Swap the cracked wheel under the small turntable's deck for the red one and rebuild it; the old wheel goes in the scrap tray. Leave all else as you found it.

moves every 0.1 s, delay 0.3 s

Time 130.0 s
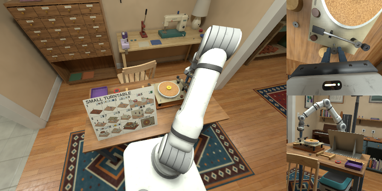C551 R593655404500600500449500586024e561542336 E489551

R512512518500558500500
R512512518501559500500
R511513518501559500500
R511512518501559500500
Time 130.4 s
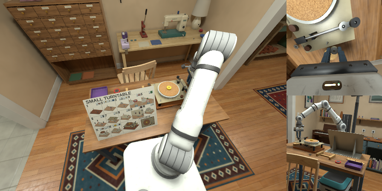C551 R598658411500600499522501598024e564549341 E489551

R511512518500559500500
R512512518500559500500
R512513518500559500500
R511513518501558500500
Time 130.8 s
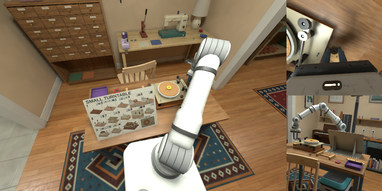C551 R602663418500600500588500548024e567557347 E489551

R510516518501556500500
R510520516500552500500
R507528511500538500500
R504533507501522500500
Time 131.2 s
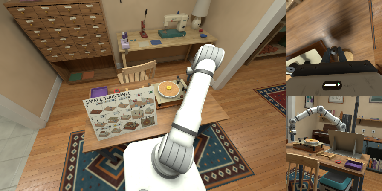C551 R607669426500600500594500467024e570567352 E489551

R502531503501510500500
R501526501
R500519500
R499513499
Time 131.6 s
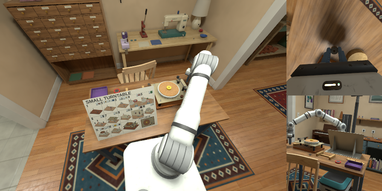C551 R609681429500600500575500434024e573578356 E489551

R500507500
hold
hold
R500502500500500500512
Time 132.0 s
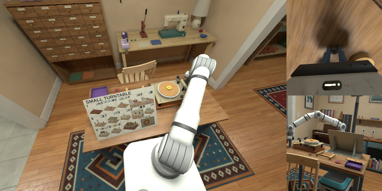C551 R609686429500600500575500434024e573581357 E489551

hold
hold
hold
hold
hold
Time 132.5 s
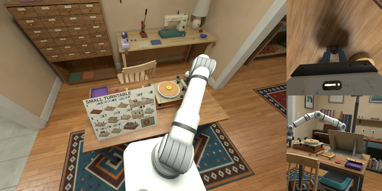C551 R609686429500600500575500433034e573582357 E489551

R500496500
R500487500
R499475498500499500500
R497464495500497500500
R492458489500492500500
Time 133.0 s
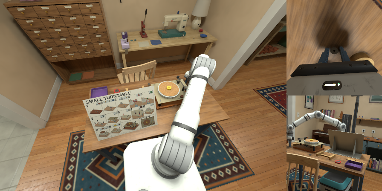C551 R609684429500600500575500434036e573580357 E489551

R486456481500486500500
R480460473500479500494
R476466465499474500500
R472472460499470500500
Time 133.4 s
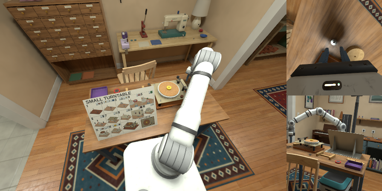C551 R606667425500600500582500442036e569565351 E489551

R470475458499468500500
R471477459499469500500
R474480463499472500500
R478485469499477500500
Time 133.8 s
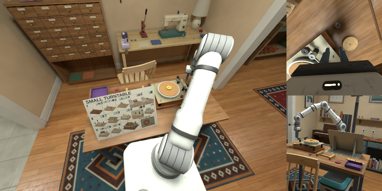C551 R595654410500600500598500480030e561545339 E489551

R483492476500482500500
R488500483499487501500
R494509491499493501500
R498511497500497500500
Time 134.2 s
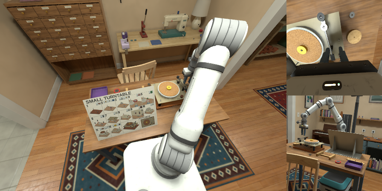C551 R586647398501600500599499512030e556536330 E489551

R499507499500499500500
hold
R500501500
hold
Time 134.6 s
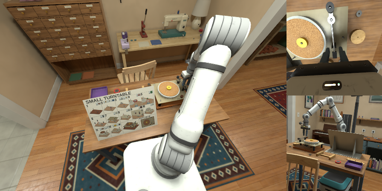C551 R583650394500600500598500522030e554534327 E489551

hold
R500511501
R499521501
R499529501
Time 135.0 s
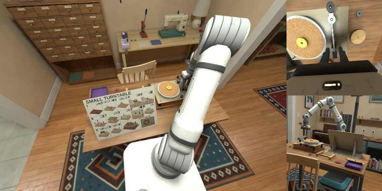C551 R583650394500600500598500522030e554534328 E489551

R500529501
R500526500
R500519500
R500510500
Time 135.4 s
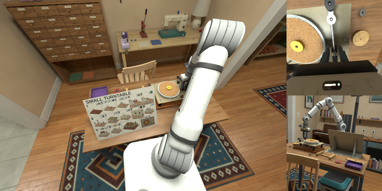C551 R583660395500600500598500521030e556538333 E489551

hold
hold
R500501500
R500501500500500500470
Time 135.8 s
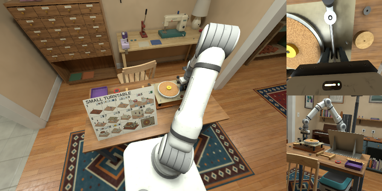C551 R583665395500600500598500521030e557540335 E489551

hold
hold
hold
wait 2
R500501500500500500491
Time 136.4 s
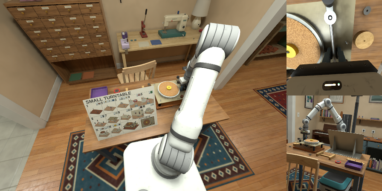C551 R583665395500600500598500521018e557540335 E489551

R500497500
R500492500
R500488500
R500488499
R500491500
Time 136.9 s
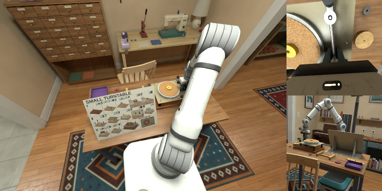C551 R583664395500600499598500521018e557540334 E489551

hold
hold
hold
R499494500
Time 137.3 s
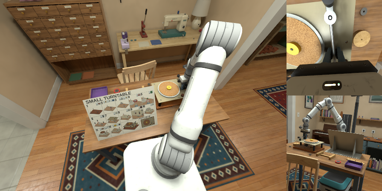C551 R583660395502600499598498522018e556538333 E489551

R499489499
R499484499
R500483499
R500481500
R499480500
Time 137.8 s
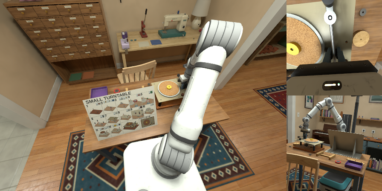C551 R583658394502600499598498522018e555536331 E489551

R498480500
R497483501
R495489505500498502500
R492493510500495502500
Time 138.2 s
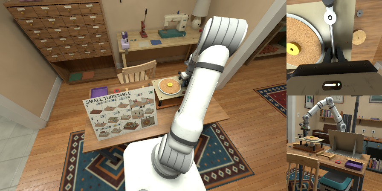C551 R583650395502600500598498522018e554534327 E489551

R489497516500493502500
R485498521501492503500
R481499527501489504500
R477498531500487503500
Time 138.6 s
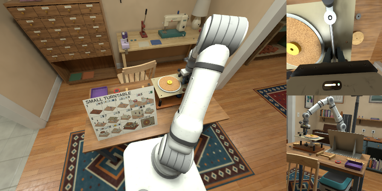C551 R582647397502600499597498525018e552533328 E489551

R475499534500486502500
R473499534500485502500
R471499532500484503500
R469498530500484503500
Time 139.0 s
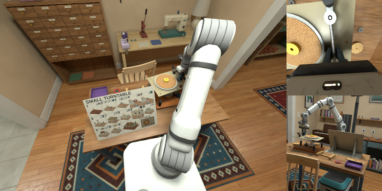C551 R573647410501600499591499542018e549539336 E489551

R466498526501483502500
R463498522500483502500
R460499516500482502500
R458498513500482502500
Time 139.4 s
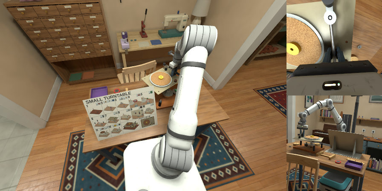C551 R561647423501600500578500562018e544545343 E489551

R456498508499482502500
R455498504499483503500
R455499501499483502500
R456498499499483502500
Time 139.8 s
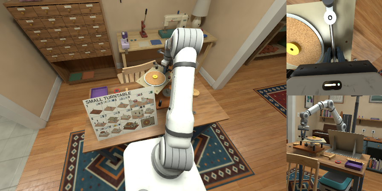C551 R547647430501600501561498579018e538547346 E489551

R455497499498483502500
R456498499498483502500
R456498499498483502500
R456499498498483502500
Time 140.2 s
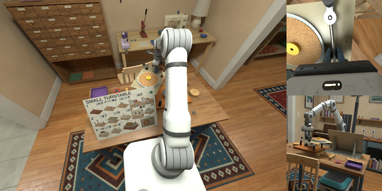C551 R529647432501600502539498592018e529548347 E489551

R456499499498484501500
R458500499499484501500
R461504499498485501500
R466508499497487501500
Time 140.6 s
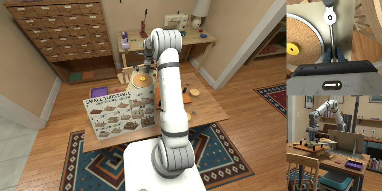C551 R508647433500600501511499599018e518550348 E489551

R472517499497490501500
R478526499498492501500
R487531498498495501500
R494533498
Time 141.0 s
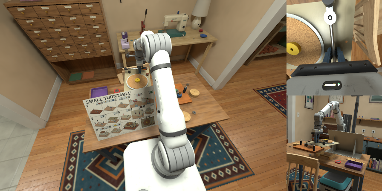C551 R494649433500600501492499600018e513553350 E489551

R498534498497499501500
R500533498
R500528498
R501521498
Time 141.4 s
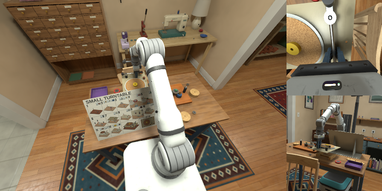C551 R487662433499600502485498599018e509559353 E489551

R500513499
R501509498
R500507498497500500500
R500506498
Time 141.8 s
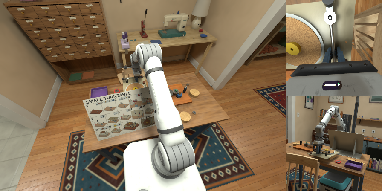C551 R487675433499600501484498599018e508566357 E489551

R500504499
hold
hold
R500501500
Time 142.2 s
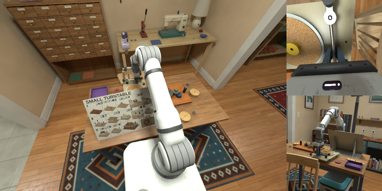C551 R487678433500600499484501599018e507568359 E489551

R500502500501500500512
hold
hold
hold
R500499499
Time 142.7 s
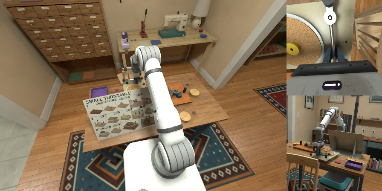C551 R487678433500600500484500599026e507568359 E489551

R500490499
R500480499
R500471500
R502468499
